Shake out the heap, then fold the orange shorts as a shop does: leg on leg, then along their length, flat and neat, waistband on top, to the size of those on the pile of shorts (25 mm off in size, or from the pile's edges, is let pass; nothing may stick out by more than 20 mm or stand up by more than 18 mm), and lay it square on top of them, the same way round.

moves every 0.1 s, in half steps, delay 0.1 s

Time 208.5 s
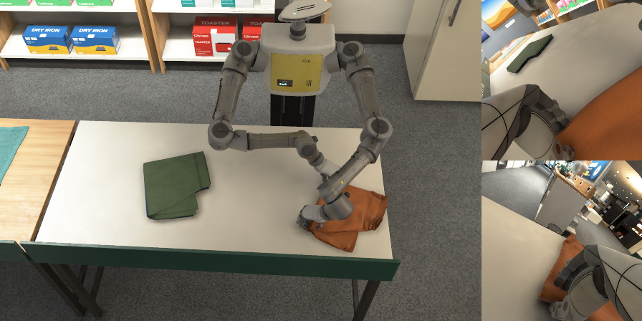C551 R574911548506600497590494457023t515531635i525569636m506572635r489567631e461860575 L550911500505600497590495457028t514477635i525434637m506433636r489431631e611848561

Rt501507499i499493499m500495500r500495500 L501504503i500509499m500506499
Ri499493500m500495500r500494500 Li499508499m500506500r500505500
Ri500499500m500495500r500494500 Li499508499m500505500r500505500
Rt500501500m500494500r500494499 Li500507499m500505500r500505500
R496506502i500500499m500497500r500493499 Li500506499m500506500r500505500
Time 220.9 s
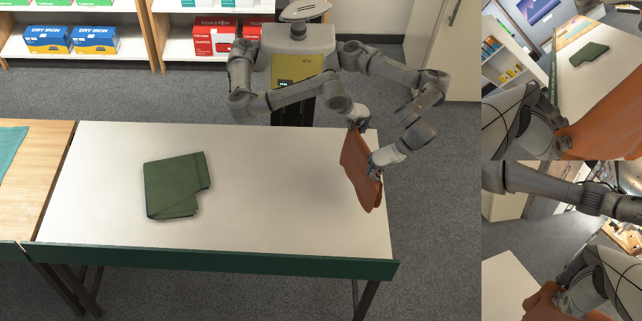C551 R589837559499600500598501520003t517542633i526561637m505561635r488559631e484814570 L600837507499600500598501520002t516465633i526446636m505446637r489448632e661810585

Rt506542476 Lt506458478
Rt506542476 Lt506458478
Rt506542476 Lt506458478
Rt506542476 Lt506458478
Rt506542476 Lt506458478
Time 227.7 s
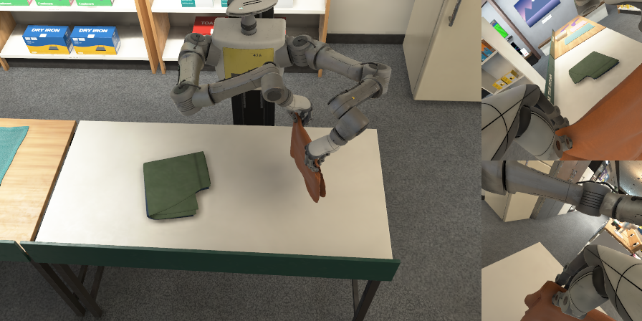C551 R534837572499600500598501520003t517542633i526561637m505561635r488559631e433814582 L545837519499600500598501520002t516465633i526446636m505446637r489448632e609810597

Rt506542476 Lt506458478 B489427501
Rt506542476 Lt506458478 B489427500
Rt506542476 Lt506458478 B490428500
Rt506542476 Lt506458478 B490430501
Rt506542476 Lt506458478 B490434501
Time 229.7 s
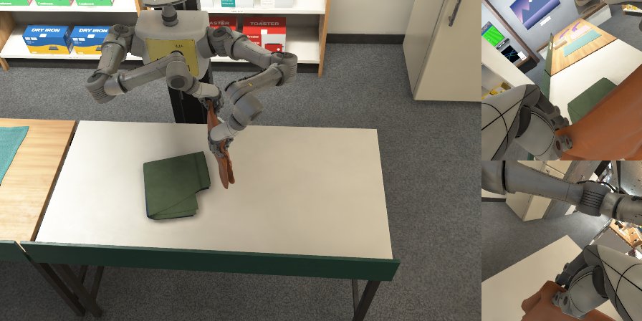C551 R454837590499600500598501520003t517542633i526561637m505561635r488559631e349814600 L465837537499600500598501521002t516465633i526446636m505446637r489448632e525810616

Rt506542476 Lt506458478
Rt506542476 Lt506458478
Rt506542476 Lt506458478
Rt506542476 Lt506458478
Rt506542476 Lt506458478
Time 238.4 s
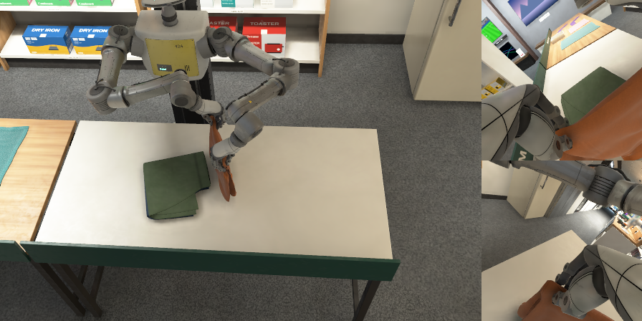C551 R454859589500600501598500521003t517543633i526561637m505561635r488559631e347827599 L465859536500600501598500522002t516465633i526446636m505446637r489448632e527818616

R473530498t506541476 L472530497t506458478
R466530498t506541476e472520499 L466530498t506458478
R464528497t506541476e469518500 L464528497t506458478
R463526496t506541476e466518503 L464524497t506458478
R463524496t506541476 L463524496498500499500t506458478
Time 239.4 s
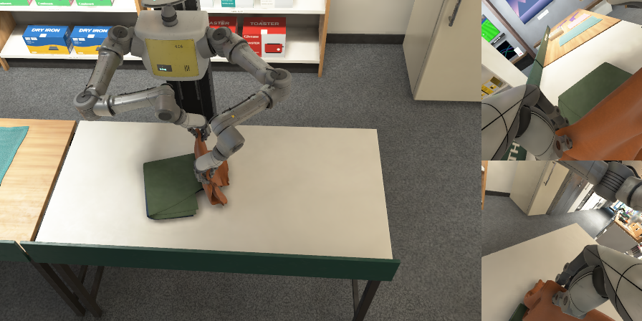C551 R437873585500600500598500521003t517543633i526561637m505562635r488559631e331837600 L447873532500600500598500521002t516465633i526446636m505446637r489448632e519826609

R455514494500500496500t506541476 L455512494500500496500t506458478e460506473
R453514493500500496500t506541476 L453512493500500496500t506458478
R455514494500500496500t506541476 L453514493499498495500t506458478
R455514494501500494500t506541476 L456516495499498495500t506458478
R456516495t506541476 L458514493500500496500t506458478
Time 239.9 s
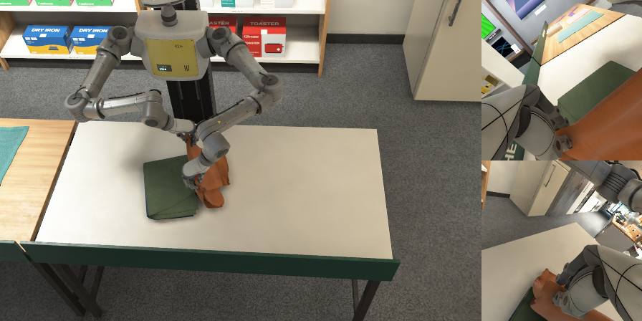C551 R426878582504600501598496521003t517543633i526561637m505562635r488559631e320842603 L436878530504600501597496522002t516465633i526446636m505446637r489448632e511827603

R456518495500500496500t506541476 L458516493500500496500t506458478
R458518493500500496500t506541476 L458518493500500496500t506458478
R459520494500500496500t506541476 L459518494499500495500t506458478
R461520495500500496500t506541476m501486493 L460518497499500495500t506458478
R460520497500500496500t506541476 L460520497500500496500t506458478e453508481
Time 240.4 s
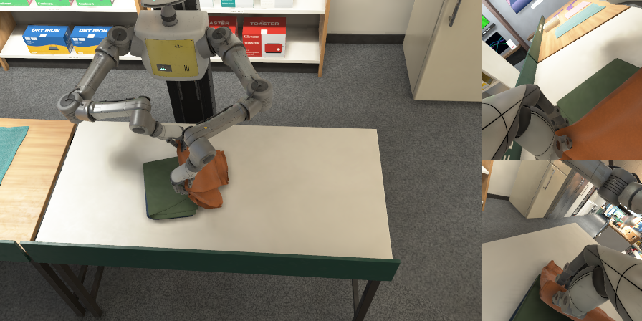C551 R415883580508600502597492521003t517543633i526561637m505562635r488559631e310848607 L426883527508600502597491521002t516465633i526446636m505446637r489448632e501829599

R461520495502500497500t506541476 L461520495500500496500t506458478e452506483
R461522495502500497500t506541476 L462522493500500496500t506458478
R462520493500500496500t506541476 L464520494500500496500t506458478
R464518494t506541476 L464520494t506458478
R463518496499500497500t506541476 L464518497498500496500t506458478
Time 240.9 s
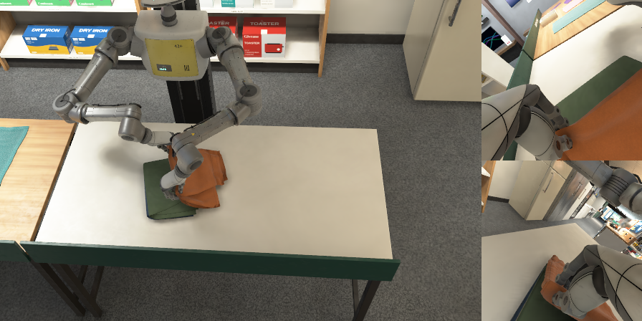C551 R405890577512599503597487521002t517543633i526561637m507562635r488560632e301854613 L415890525512599503597487521002t516465633i526446636m505446637r489448632e489831594

R464518497499500497500t506541476 L465518495t506458478
R465518495501500498500t506541476 L465516495499500497500t506458478
R466518494501500498500t506541476 L467516496t506458478
R468516495t506541476 L470514496499498497500t506458478
R470514496499500497500t506541476 L470514496t506458478
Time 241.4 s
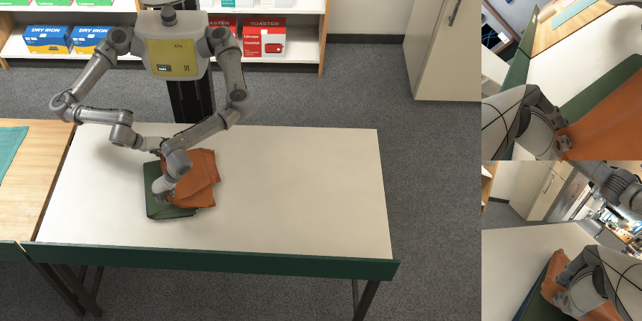C551 R396895576514599503597485521002t517543633i526561637m507562635r488560632e295857617 L407895523515599503596485522002t516465633i526447636m505446637r489448632e479834592

R472514497t506541476e487504511 L472512497499500497500t506458478
R472514497t506541476 L473514498t506458478
R473512498501500498500t506541476 L473514498t506458478
R476512497t506541476 L476514497t506458478
R476512497t506541476 L478510498499500497500t506458478
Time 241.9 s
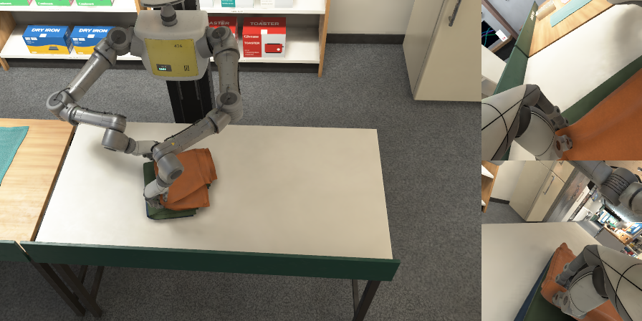C551 R389899574516599504596483521002t517543633i526561637m507562635r488560632e291859620 L399899521516599503596484521002t516465633i526447636m505446637r489448632e471837591

R478512498t506541476 L478510498t506458478
R479510499t506541476 L479508499t506458478
R482508499t506541476 L482508499t506458478
R487506499500500500500t506541476 L489506498t506458478
Rt506541476 L495502501500500500500t506458478
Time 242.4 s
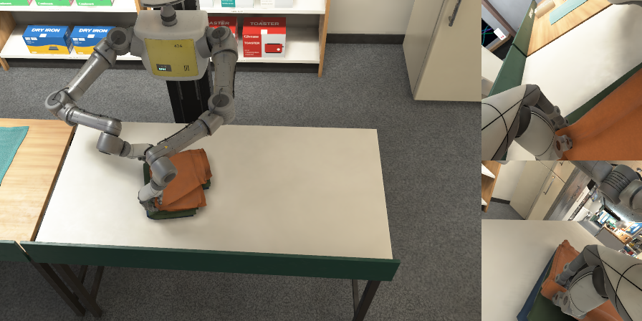C551 R384901573516599504596483521003t517543633i526561637m507562635r488560632e289860622 L395901520517598504596483521002t516465633i526446636m505446637r489448632e464838591

Rt506541476 Lt506458478
R499500502500500500500t506541476 Lt506458478
Rt506541476 Lt506458478
Rt506541476 Lt506458478
Rt506541476 Lt506458478
Rt506541476 Lt506458478
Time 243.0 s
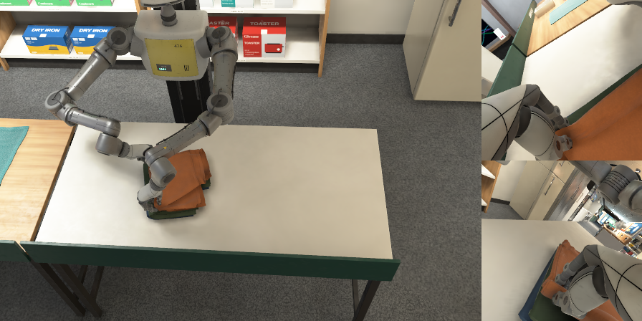C551 R384902573517598504596483521003t517543633i526561637m507562635r488560632e289860623 L394902520517598504596483521002t516465633i526446636m505446637r489448632e463838591

Rt506541476 Lt506458478
Rt506541476 Lt506458478
Rt506541476 Lt506458478
Rt506541476 Lt506458478
Rt506541476 Lt506458478
Rt506541476 Lt506458478
Rt506541476 Lt506458478
R499500502t506541476 L501498503t506458478
R497500501498500499500t506541476 L499500502499500497500t506458478
R496502500499500497500t506541476 L497500501t506458478
R493502500t506541476 L495502501499500497500t506458478
R493504500501500498500t506541476 L495502501t506458478
R496504500501500498500t506541476 L496502502502500497500t506458478
R496504500501500498500t506541476 L499500502t506458478
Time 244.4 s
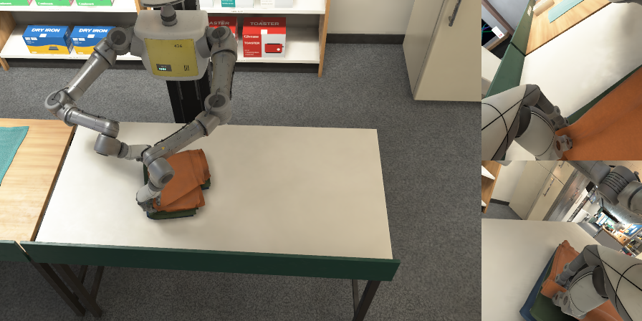C551 R383902573519598504596480521003t517543633i526561637m507562635r488560632e288861624 L393902520519598504596481521002t516465633i526446636m505446637r489448632e459839591

R495504501499500497500t506541476 L497500501499500497500t506458479
Rt506541476 Lt506458479
R497502501500500500500t506541476 Lt506458478
Rt506542476 Lt506458478
Rt506542476 Lt506458478
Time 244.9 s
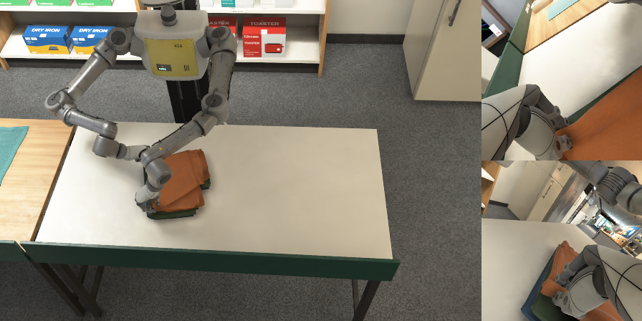C551 R382902572521598504595479521003t517543633i526561637m507562635r488560632e288862624 L393903520521598504595479521002t516465633i526447636m505446637r489448632e458839591

Rt506541476 Lt506458479
Rt506541476 Lt506458479
Rt506541476 L501500503t505458480
R501504503t504532483i495477489m499491495r501498498 Lt504466485i494518491m500509493r500495501
Rt499506496i498499497m500505499r500510500 Lt500489497i499496499m501491498r500484501
Rt497482501i500519500m500516500r500518500 Lt498511501i501478500m501475500r500474500
Rt496477501i502520499m500517500r500516500 Lt497517501i498475500m501480499r500479500
Rt496474501i501519498m500517500r500513500 Lt497520501i498476498m500481498r500490499
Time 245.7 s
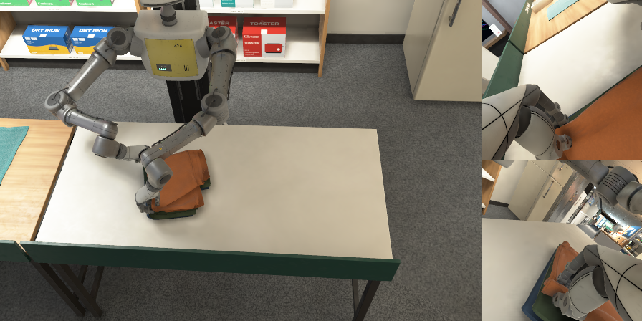C551 R382903572521598504595479521010t517541632i524566636m507568635r488568631e288862624 L393903520521598504595479521010t516463633i526438636m506435636r489434632e458839591

R501498503t498486500i501512498m500509500r500507500 L500498504t498515500i498488499m500492499r500493499
R497498501t499497500i500503499m500503500 L498496503t499504500i499497500m500496500
R495496501i500498501m500499501 L496496502t500499500
R493496500t500503500 L493494500t501496500i500502500m500501500
R491494499 L490494501
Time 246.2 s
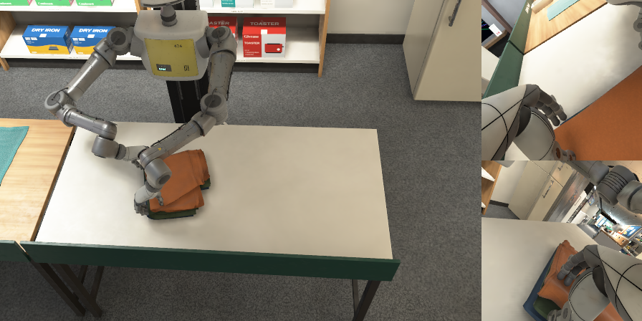C551 R381903572521598504595479521048t513519634i525583635m507582635r488582632e287862625 L392903519521598504595479521048t513482634i524418636m506418636r489418631e456839591

R489494498t500501500m500499500 L489494503
R488494500i500499500 L489494503
R493496500 L493494503
hold
hold
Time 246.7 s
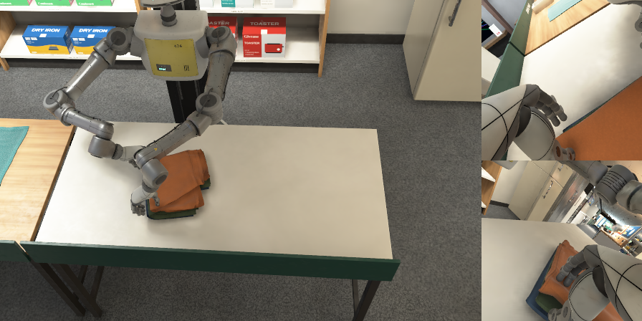C551 R378902572521598504595479521045t514520634i525581635m507581636r488582632e286861625 L389902519521598504595479521045t514480634i524419635m506419635r489418631e452838591

hold
hold
hold
R503496502 L504498505
hold
hold
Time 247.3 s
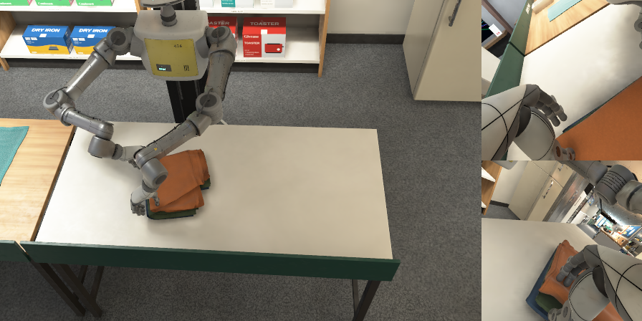C551 R378902572521598504595479521045t514520634i525581635m507581636r488582632e286861625 L389902519521598504595479521045t514480634i524419635m506419635r489418631e452838591

L504496505
hold
hold
R502486504499500502500 L502486504501500503500e492494502
R501476503499500506500e502478489 L502474504500500507500e500486500
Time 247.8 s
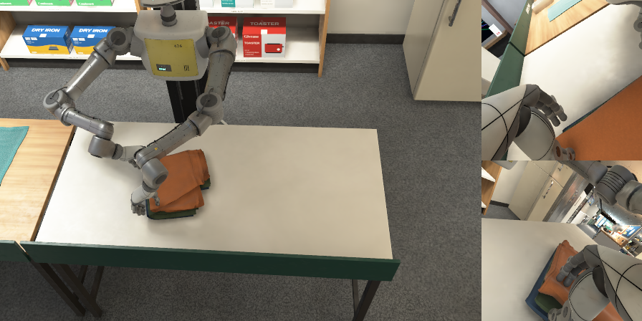C551 R378902572521598504595479521045t514520634i525581635m507581636r488582632e286861625 L389902519521598504595479521045t514480634i524419635m506419635r489418631e453838591

R501466503499500509500 L502464504499500509500
R503460502498500511500 L504460505498500511500
R503458502498500511500 L504458505497500512500
R503456502498502511500 L505456503497498512500
R503454502499504509500 L507454504499494509500
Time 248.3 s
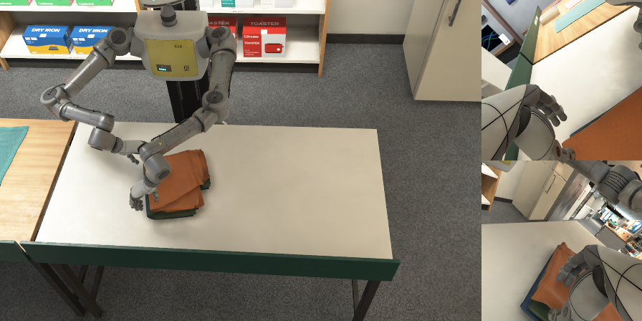C551 R378893572513599503597487521045t514520634i525581635m507581636r488582632e286854623 L389892519512599503597488521045t514480634i524419635m506419635r489418631e459834591

R503452502499506506500 L513452506499490506500
R504450500499506506500 L522452506497488505500
R504450500499508506500 L530452509500488504500
R506450501500508504500 L540454511500488504500e547474503
R506450501500508504500 L548454510500490504500
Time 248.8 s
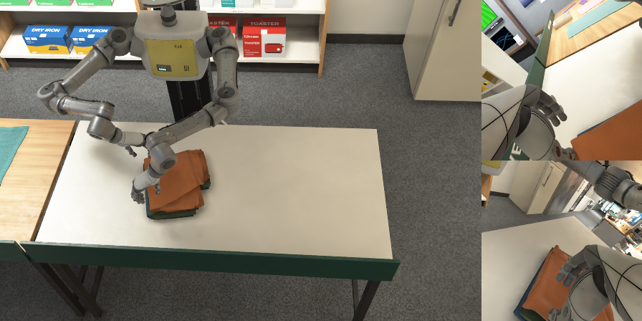C551 R378879571506600501599494515045t514520634i525581635m507581636r488582632e286844621 L394879520506600502595493532045t514480634i524419635m506419635r489418631e473827591

R509450501500508504500 L557454511499490506500
R510452499500508504500 L563456512499488506500
R510456499500506504500 L567460513500488504500
R509458501498506503500 L567462513501490503500
R509462501498506503500e510472492 L565466512501492503500e552482518
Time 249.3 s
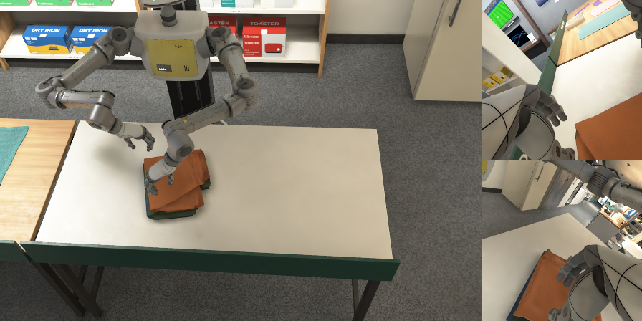C551 R380868571503600501600497509045t514520634i525581635m507581636r488582632e288838619 L408870522502600501592498540045t514480634i524419635m506419635r489418631e488822595

R509466501500506504500e511472490 L563470512498492503500
R508470502501506503500 L555474513498492503500
R508476502499504502500 L548480510501494503500
R503486502 L529488506502496501500
L510494503
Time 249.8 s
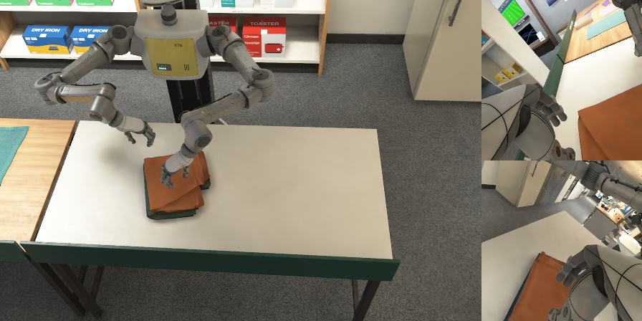C551 R382861571500600500600500505045t514520634i525581635m507581636r488582632e289832618 L423863525499600500589501546045t514480634i524419635m506419635r489418631e504818601

hold
R499498502
hold
hold
L499498502
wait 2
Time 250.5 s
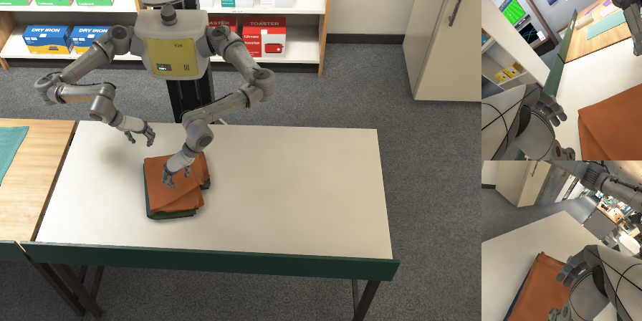C551 R382861571500600500600500505045t514520634i525581635m507581636r488582632e290832618 L423863525499600501589500546045t514480634i524419635m506419635r489418631e504818601

L499498502
hold
hold
R500498488500508500500t500503500i500496500m500496500r500496500 L510498511500494500500
R500500477500516500500t501504500i500495500m500494500r500495500 L522498518500486500500
R503500469500520500500i500495500r500495500 L529500522498480499500
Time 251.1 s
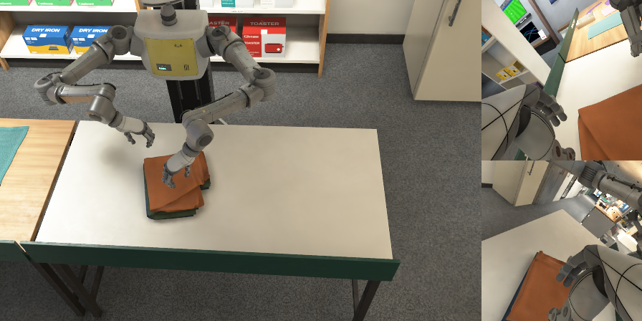C551 R382861568500600500600500499040t514522634i525578635m507578636r488579632e290831617 L425863526500600501586500550045t514480634i524419635m506419635r489418631e507817602

R503500464500522500500t501504500i500496500m500496500r500495500 L531500526498478499500
R504502458500526500500i500497500 L531500530500476500500
R506506455500528500500t500503500 L531502533500474500500
R507506453499530502500t500503500i500498500m500498500 L532504536500472500500
R510508452497532501500t501511498i499493499m500496499 L531504538500472500500
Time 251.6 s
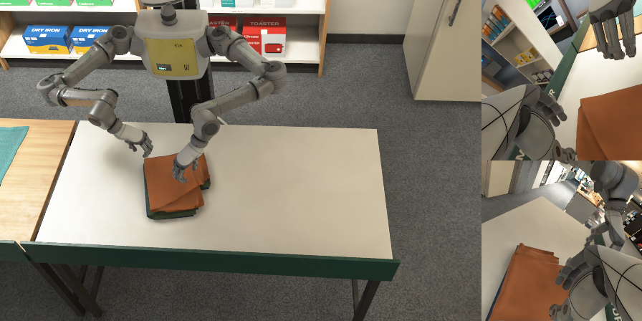C551 R383862556500600501597500476031t515527634i525573635m507574636r489574631e293831615 L433864533500600500573500569045t514480634i524419635m506419635r489418631e518814610

R513508452497534501500t500501500i500501500m500500499 L529504541500470500500
R514510450498534499500i500502500m500501500e523498486 L523504542500468500500
R517512449498536499500 L517504545500466500500e521490522
R518514450498536499500 L513508548500466500500e516494517
R519514453497536501500 L508508549500466500500
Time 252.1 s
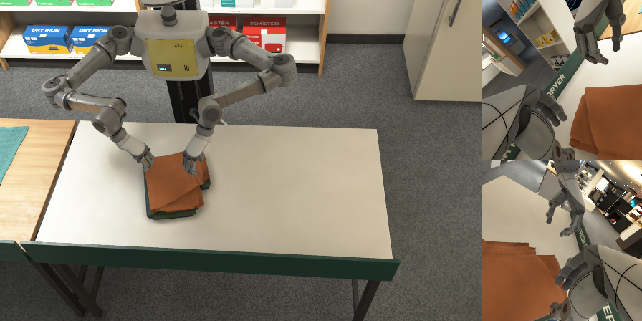C551 R388865543500600501585500447030t515528634i525574635m507574635r489574631e300831611 L439866544500600499550501587045t514480634i524419635m506419635r489418631e526813617

R523516455497538501500 L504512551498466499500
R527522456499538502500 L501518552498466499500
R530526455498536499500 L501520552497468501500
R535528458498536499500 L499522551497468501500
R537530459497536501500 L498524553496468500500
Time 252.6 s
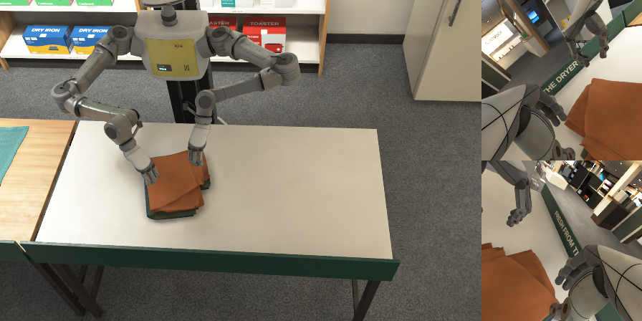C551 R394871532500600501566501425030t515528634i525574635m507574635r488574631e308833607 L439870556500600497524503597045t514480634i524419635m506419635r489418631e528814618

R540532461497534501500 L494526552496468500500
R540534466497532501500 L493528550497470501500
R539534470497532501500 L491528549498472499500e477514477
R538534472497530501500 L490528548498474499500e473514474
R537532473498526499500 L487524544498476499500e470516472
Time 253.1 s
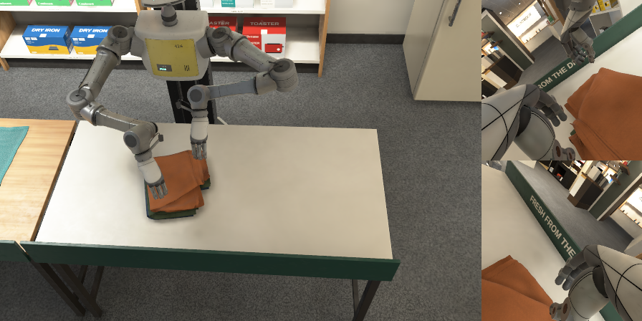C551 R404879522500600501541501409030t515528634i525574635m507574635r489574631e323837602 L438877568501600493497507600045t514480634i524419635m506419635r489418631e526819615

R535530477500524500500 L488524539498478499500e470516472
R530528481500522500500 L487522537498480499500e470526472
R525522485497520501500 L487518532498484499500e476566474
R516512493 L490510520500490500500e487566483
hold
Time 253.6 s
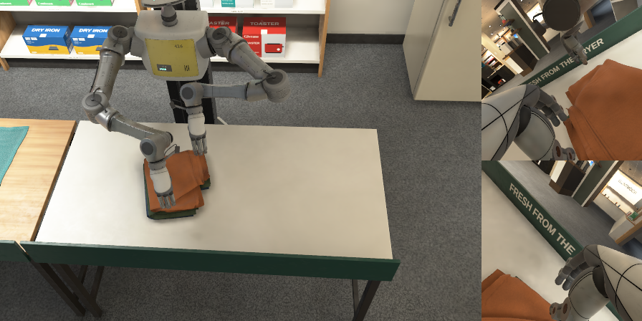C551 R413887516500600501522501402030t515528634i525574635m507574635r489574631e338841599 L436883577502600491479509597045t514480634i524419635m506419635r489418631e518827608

hold
R496498502
hold
hold
hold
R496498502 L497498501
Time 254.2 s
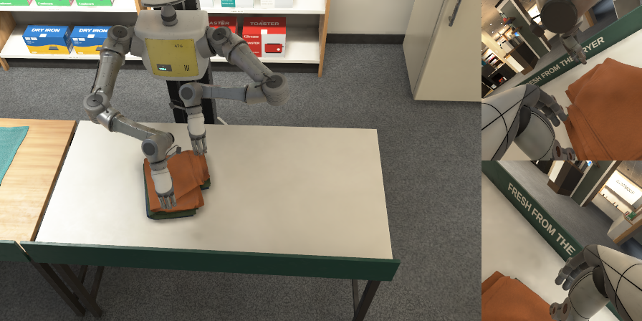C551 R413887516500600500522500402030t515528634i525574635m507574635r489574631e339842599 L435883577502600492479508597045t514480634i524419635m506419635r489418631e518831607

hold
hold
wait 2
Lt501493501i501488501m500495501r500499500
Lt507461496i503464496m500481503r499486502
Lt512437485i504440480m499444495r497460497
